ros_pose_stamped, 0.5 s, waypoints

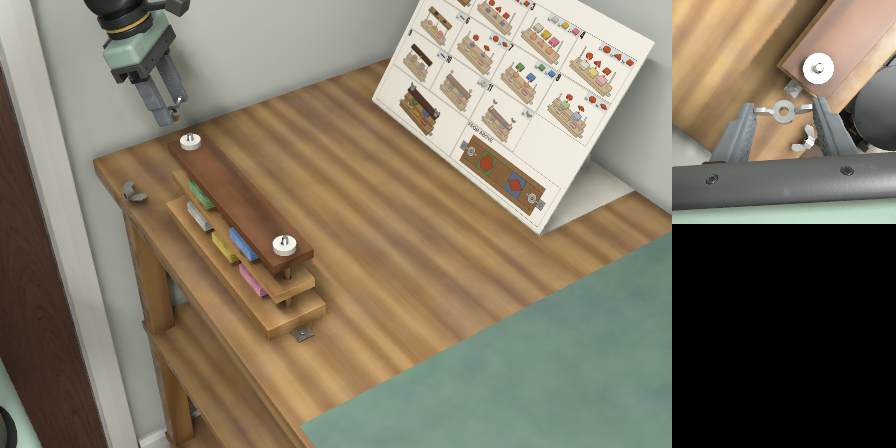R 467 248 978, 23 -23 -95, -71 -70 0, 49. Camera 90 -766 1662, 41 64 -65, 84 -54 0
pose: {position: {x: 0.4667, y: 0.2480, z: 0.9783}, orientation: {x: 0.910, y: -0.380, z: 0.153, w: 0.062}}
gripper: {position: 0.0488}

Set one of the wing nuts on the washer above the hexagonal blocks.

pose: {position: {x: 0.4646, y: 0.2026, z: 0.9845}, orientation: {x: 0.869, y: -0.361, z: 0.314, w: 0.129}}
gripper: {position: 0.0388}
